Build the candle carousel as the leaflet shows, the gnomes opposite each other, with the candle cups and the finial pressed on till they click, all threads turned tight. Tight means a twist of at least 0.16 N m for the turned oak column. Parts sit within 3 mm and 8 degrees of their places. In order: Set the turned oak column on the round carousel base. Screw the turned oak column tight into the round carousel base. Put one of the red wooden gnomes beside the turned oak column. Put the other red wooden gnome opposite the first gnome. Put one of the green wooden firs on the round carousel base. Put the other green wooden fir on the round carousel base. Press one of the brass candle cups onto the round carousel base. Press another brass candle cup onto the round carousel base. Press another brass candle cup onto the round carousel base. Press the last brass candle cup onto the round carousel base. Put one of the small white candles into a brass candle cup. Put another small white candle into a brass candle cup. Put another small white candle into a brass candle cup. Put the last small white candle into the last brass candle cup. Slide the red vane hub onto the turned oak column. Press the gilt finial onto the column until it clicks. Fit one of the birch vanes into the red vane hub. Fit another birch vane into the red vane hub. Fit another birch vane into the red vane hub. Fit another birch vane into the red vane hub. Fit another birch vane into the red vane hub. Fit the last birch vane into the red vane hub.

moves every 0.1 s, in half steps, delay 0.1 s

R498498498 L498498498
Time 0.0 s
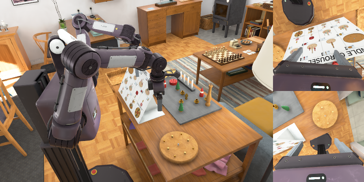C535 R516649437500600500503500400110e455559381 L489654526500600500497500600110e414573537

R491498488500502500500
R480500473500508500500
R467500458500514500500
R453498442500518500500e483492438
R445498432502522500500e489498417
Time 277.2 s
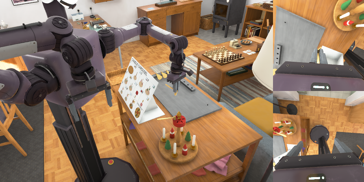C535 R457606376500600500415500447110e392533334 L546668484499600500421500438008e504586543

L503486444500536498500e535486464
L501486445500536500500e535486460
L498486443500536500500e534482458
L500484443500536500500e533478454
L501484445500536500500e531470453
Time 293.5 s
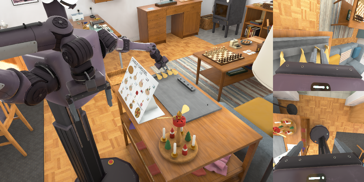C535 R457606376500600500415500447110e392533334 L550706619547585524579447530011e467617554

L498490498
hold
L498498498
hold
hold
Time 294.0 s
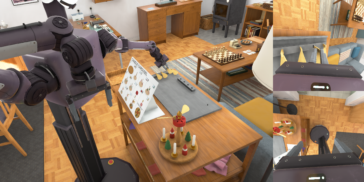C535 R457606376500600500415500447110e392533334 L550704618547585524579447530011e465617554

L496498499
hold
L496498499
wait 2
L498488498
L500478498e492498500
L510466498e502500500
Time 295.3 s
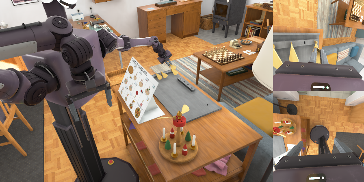C535 R457606376500600500415500447110e392533334 L558694619547585524579447530011e470615554

L510490500
L500494500
hold
hold
hold
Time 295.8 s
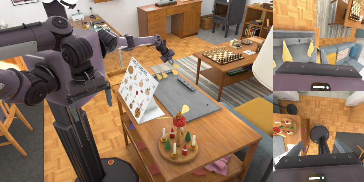C535 R457606376500600500415500447110e392533334 L562693619547585524579447530011e475614553

hold
L498496498
hold
L498496498
hold
hold
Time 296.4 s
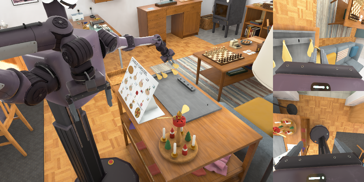C535 R457606376500600500415500447110e392533334 L562693619547585524579447530011e476614553

hold
B502498504
B508491518
B517483535
B525476550
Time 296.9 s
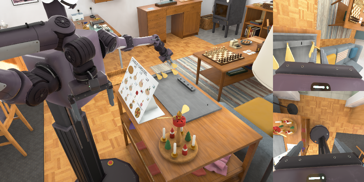C535 R460605375500600499417500444110e395533331 L556693622546585526578447533011e474614552

B529472557
B529472559
B526475553
L496502503500500498500 B520480541
B512488525
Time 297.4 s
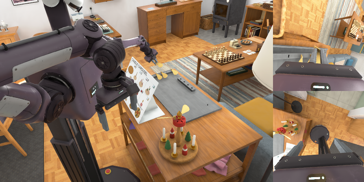C535 R482606365499600500431500428110e427533311 L525692627540585535570447548011e458614544

hold
hold
hold
hold
hold
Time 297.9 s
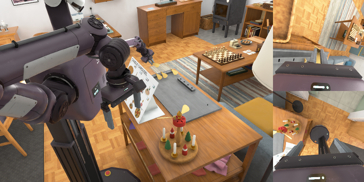C535 R484605367500600499433500426110e434533308 L519693629540584536568447550011e454614542

hold
hold
hold
hold
hold
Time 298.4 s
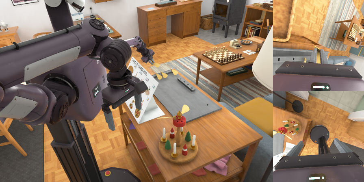C535 R485606366500600500433500426110e434533308 L520692628540584536568447550011e454614542

L499488494
L501476485
L506468468500502502500
L512462449499502504500
L519462425499500504500
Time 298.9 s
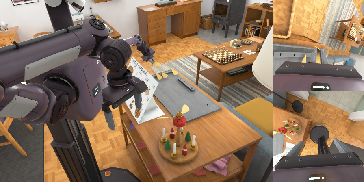C535 R485606366500600500433500426110e434533308 L521687624539585536569447550011e449615541

L526468407499502504500
L528474398499502506500e470522486
L529476396499502506500e483522485
L529478396499502506500e494516489
L529478396497502507500e503512493
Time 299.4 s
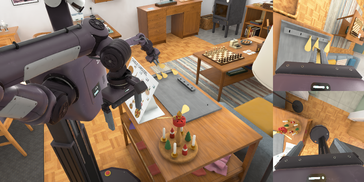C535 R485605366500600500433500426110e434533308 L529679598535587535572451549011e438619538

L529478396497502505500e512510498
L529478396499502504500
L529478396499504506500e524472519
L532476397497504507500e536440535
L529478396497502507500e549422539
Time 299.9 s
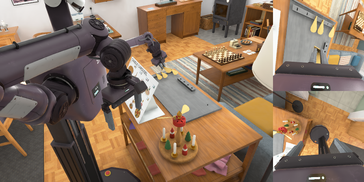C535 R485606366500600500433500426110e434533308 L537673569531589534576455547011e440619539

L529478396497502507500e563412536
L529478396497502507500e574406530
L527478396499502506500e587406517
L525478397499502506500e595410505
L521476396499502506500
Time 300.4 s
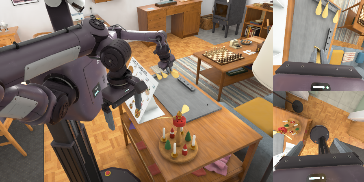C535 R485606366500600500433500426110e434533308 L546668541527590534579460546011e458595547

L518476392497502507500
L514476393497502507500
L508478390499502506500
L502478391499502506500e588446451
L496476393e582442442
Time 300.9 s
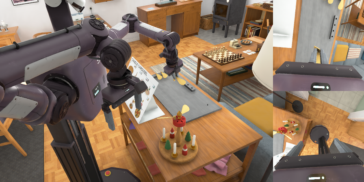C535 R485606366500600500433500426110e434533308 L550662511522592532582465545011e484579540

L494474395499500504500e578442433
L492476393499502506500e575442421
L494476393499502506500e569440410
L496476393499502506500e559434400
L496476393499502506500e547430390
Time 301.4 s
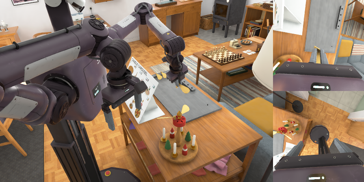C535 R485606366500600500433500426110e434533308 L549656481517593532584469544011e505563520

L494476393499502506500e536444390
L492476393499502506500e527458394
L494476395499502506500e519466396
L494478395499502506500e516478399
L494478395499502506500e505478397
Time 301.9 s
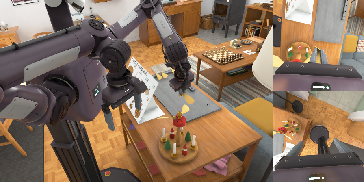C535 R484606365500600500433500426110e434533308 L548649451512594532587474542011e514548490

L494478395499502504500e499484398
L494482393499502504500e495492397
L495492397499502506500e491500396
L496516413499502506500e495518409
L497540435499502504500
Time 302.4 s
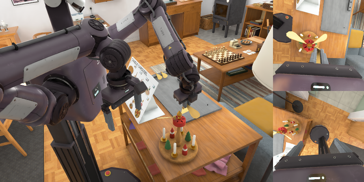C535 R484606365500600500433500426110e434533308 L547646421508594532589479541011e513544461

L497548466
L498542488498502502500
L498524500
hold
hold
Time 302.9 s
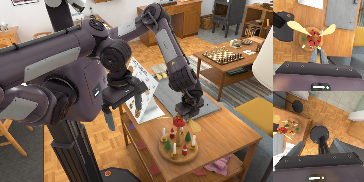C535 R485606365500600500433500426110e434533308 L547656414505595532590482540011e515552451

hold
L498498500
hold
L497500507498498500500
L495502513496498503500
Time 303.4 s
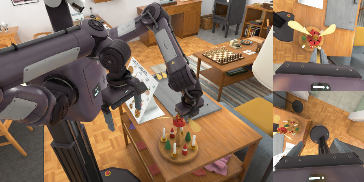C535 R484606365500600500433500426110e433533308 L547656414505595531590482540011e515552451

L492502518493498504500
L492504520493498504500
L493508518495498503500
L494510511496498503500
L497510505
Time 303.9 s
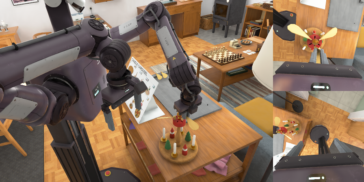C535 R484606365500600500433500426110e433533308 L545658418502596526590487543011e517552458

L498508502
L498506502
L500504502
L498504500501502494500
L496500501505504485500
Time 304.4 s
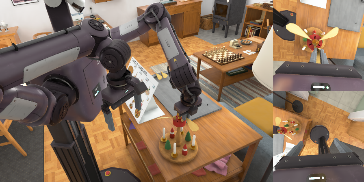C535 R484606365500600500433500426110e433533308 L546660418502596526589486543011e518553458

L494498499509504474500
L491498498510504467500
L491498498507506466500e485488468
L492500500503506465500e486488470
L493502504500504469500
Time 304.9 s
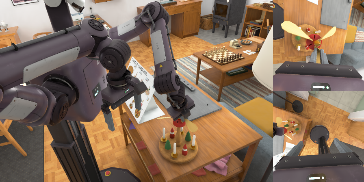C535 R484606365500600500433500426110e433533308 L544660417529590532584460537011e515551452

L493502506497500478500
L495502505497500486500
hold
hold
hold
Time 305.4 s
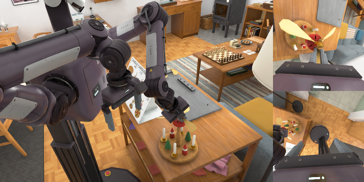C535 R485606365500600500433500426110e434533308 L543660417543585530577448537011e514550449

hold
hold
L497500507
hold
hold
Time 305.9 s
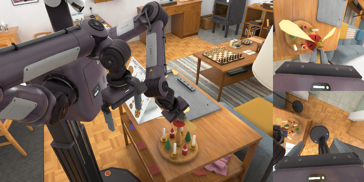C535 R484606365500600500433500426110e434533308 L543661418543585531577448537011e514550449

hold
L497504505498500498500
L497510505
L499512504498500498500
L498512502
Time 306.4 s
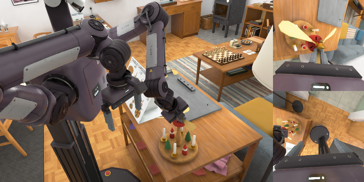C535 R484606365500600500433500426110e434533308 L543662418543585530577448537011e514551450

hold
hold
L496502503500500500496
L496502503500500500508
hold
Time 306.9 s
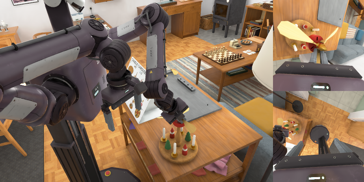C535 R484606365500600500433500426110e434533308 L543663418544585529576448537010e515552449

hold
hold
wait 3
L499502504500500502510
L499502504500500502508
hold
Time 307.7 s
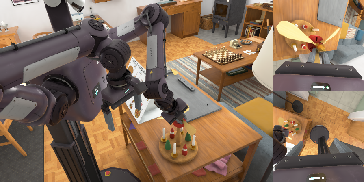C535 R484606365500600500433500426110e434533308 L543663418544585529577448537020e515552449

L496502503
L492490500
L482472493
L475446489
L469422490e464442503
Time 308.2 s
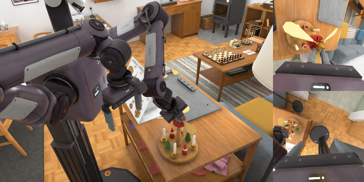C535 R485606365500600500433500426110e434533308 L541659417543585529577448537018e514550449

L473424518500500498503e457430519
L486448560e476446554
L503478591e497470576
L514508605e511492582
L518524607500502500500e519512584
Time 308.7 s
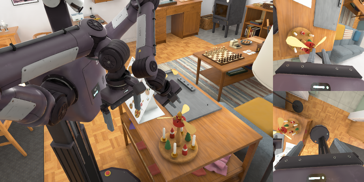C535 R484606365500600500433500426110e434533308 L537646430544585529576447537021e507536461

L517528603e516516585
L515528601e510522590
L513526601500502500500e508536607
L513528603e502548620
L516528605e492562628
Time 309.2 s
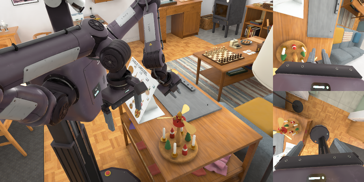C535 R484606365500600500433500426110e433533308 L543654458544585528577448536021e510541487

L516528605502502498500e476578638
L516530605e454590640
L515528603e430596633
L515526601500500500500e410602619
L515526601500502500500e393606602
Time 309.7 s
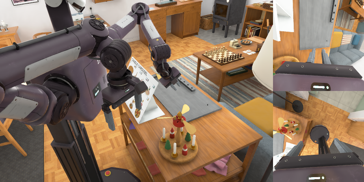C535 R485606366500600500433500426110e434533308 L548662487545585527578448535021e500563526

L513528601e388596579
L507528603e389578554
L503528604e395560534
L496528601502502498500e403538524
L488526601e411520514
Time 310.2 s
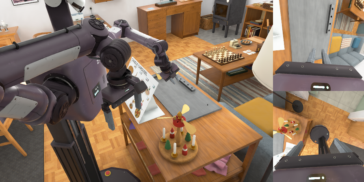C535 R485605366500600500433500426110e434533308 L551671516545585527578448535021e469588545

L480526602e418518507
L480526598500502498500
L478528599
L478528599
L478526599500502500500e465506497
